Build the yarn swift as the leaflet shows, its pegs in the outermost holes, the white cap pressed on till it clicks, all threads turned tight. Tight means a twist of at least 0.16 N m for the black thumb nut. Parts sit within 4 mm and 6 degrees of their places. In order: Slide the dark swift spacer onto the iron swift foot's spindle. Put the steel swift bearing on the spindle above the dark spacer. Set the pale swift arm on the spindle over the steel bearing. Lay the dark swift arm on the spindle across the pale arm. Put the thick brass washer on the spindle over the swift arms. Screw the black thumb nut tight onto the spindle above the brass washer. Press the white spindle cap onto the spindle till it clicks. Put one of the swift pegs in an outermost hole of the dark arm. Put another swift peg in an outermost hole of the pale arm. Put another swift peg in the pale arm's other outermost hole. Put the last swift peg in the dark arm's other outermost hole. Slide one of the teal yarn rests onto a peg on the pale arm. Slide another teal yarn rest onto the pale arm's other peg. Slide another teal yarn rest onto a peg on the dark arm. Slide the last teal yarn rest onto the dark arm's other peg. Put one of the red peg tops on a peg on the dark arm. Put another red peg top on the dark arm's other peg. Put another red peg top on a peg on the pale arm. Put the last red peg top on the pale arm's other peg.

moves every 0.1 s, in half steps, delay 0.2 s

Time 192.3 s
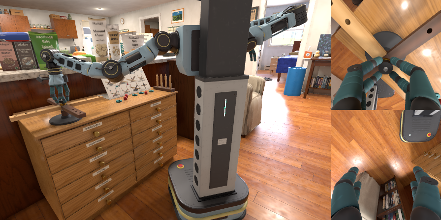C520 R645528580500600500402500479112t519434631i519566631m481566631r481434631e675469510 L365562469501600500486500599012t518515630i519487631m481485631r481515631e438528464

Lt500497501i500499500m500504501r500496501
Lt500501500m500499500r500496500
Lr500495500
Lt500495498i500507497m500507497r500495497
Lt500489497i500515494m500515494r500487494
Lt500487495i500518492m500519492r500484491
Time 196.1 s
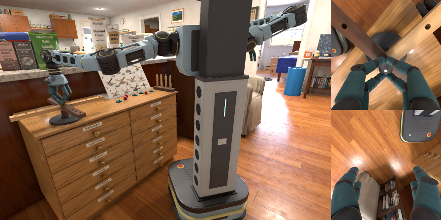C520 R645528580500600500402500479112t519434631i519566631m481566631r481434631e675469510 L365563469501600499400501495000t519507629i519492630m481493629r481507630e439515451

Lt499500499i500505496m500504497r500495496
Lt499509501i500493500m500491501r500508500
Lt499512502i500489501m500487502r500512501
Lt499512502i500488502m500486502r500513502
Lt499508501i500491501m500488501r500511501
Lt500502500i500497500m500496500r500504500
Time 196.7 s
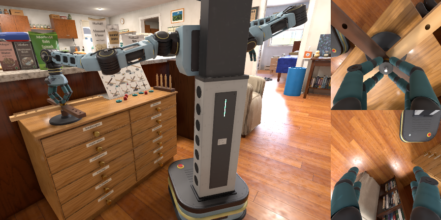C520 R645528580500600500402500479112t519434631i519566631m481566631r481434631e675469510 L365562469501600499400501495020t519519631i519483631m481483631r481517631e439515451

Lt500499500
L502500501500476500500i500501500m500502500r500498500
L502498501500436500500e500498500
L500498500500402500500
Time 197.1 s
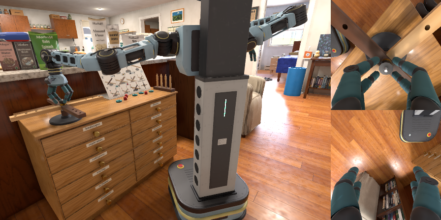C520 R645528580500600500402500479112t519434631i519566631m481566631r481434631e675469510 L365562469501600499400501491025t518521631i519479631m481478631r481521631e439515451

L500498500499384502500
L501500498499380502500
L502500499500378500500
L502500501500378500500
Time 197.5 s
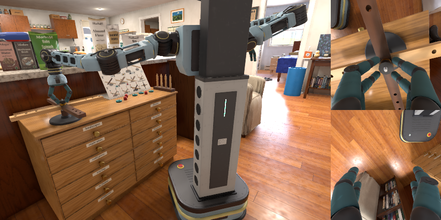C520 R645528580500600500402500479112t519434631i519566631m481566631r481434631e675469510 L365562469500600499427500431024t518520631i519480631m481480631r481520631e439516452

L502498501498378499500
L502498501498378499500e498506508
L502498499500378500500
L502500499499378502500
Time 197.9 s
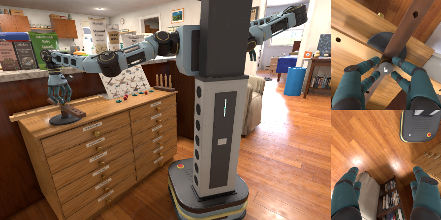C520 R645528580500600500402500479112t519434631i519566631m481566631r481434631e675469510 L365562469501600499495499400024t518520631i519480631m481480631r481520631e439518453

L501500498499380502500
L500500500498380501500
L500498500500378500500
L502498501500378500500e500508508
